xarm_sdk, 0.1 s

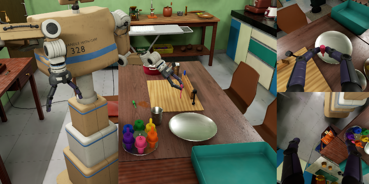R 309 -269 361, 0 0 -100, 0 100 0, 126, tips 0 -74 146, 0 74 147. L 393 414 215, 75 21 -63, 27 -96 -1, 9, tips 0 12 146, 0 -13 146. Base. Camera 1178 -628 882, -65 59 -48, 68 74 -2
right.set_servo_cartesian([309.0, -268.6, 360.9, -180.0, -0.1, 179.9])
right.set_gripper_position(850)
right.move_thumb(0.0, -74.4, 146.1)
right.move_index(0.0, 73.6, 146.7)
left.set_servo_cartesian([393.4, 414.0, 215.5, -179.2, -51.2, 15.0])
left.set_gripper_position(59)
left.move_thumb(0.0, 12.5, 145.5)
left.move_index(0.0, -12.9, 145.9)
base.move(0.0, 0.0, 0.0)

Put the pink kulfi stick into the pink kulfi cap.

right.set_servo_cartesian([309.1, -268.8, 360.8, -180.0, -0.1, 180.0])
left.set_servo_cartesian([414.0, 356.7, 221.8, -180.0, -51.1, 7.1])
left.set_gripper_position(0)
left.move_thumb(0.0, 2.6, 141.6)
left.move_index(0.0, 2.5, 139.8)
